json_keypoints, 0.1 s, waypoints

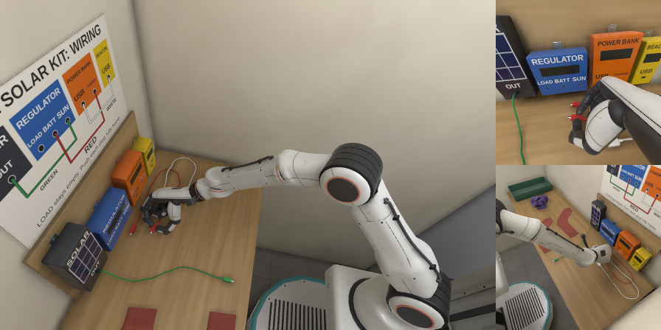R 773 -128 46, 22 56 -80, 93 -37 0, 1, tips 25 49 155, 26 80 157, 9 63 95, -14 59 85, -30 57 77. Camera 530 238 892, -2 -66 -75, -97 -15 16
{"arm": {"points": [746.0, -195.7, 141.9, 763.1, -124.2, 46.5, 782.2, -131.9, 46.4], "thumb": [24.9, 49.3, 155.0], "index": [25.8, 79.8, 157.3], "middle": [9.3, 62.5, 95.0], "ring": [-14.3, 58.9, 84.7], "little": [-30.5, 57.2, 77.1]}}

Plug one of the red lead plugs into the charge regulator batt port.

{"arm": {"points": [737.5, -196.4, 155.8, 763.2, -119.8, 66.5, 780.1, -130.2, 64.6], "thumb": [24.9, 55.3, 152.0], "index": [26.9, 73.6, 154.3], "middle": [9.3, 63.6, 90.8], "ring": [-14.3, 60.2, 81.4], "little": [-30.7, 58.6, 73.8]}}
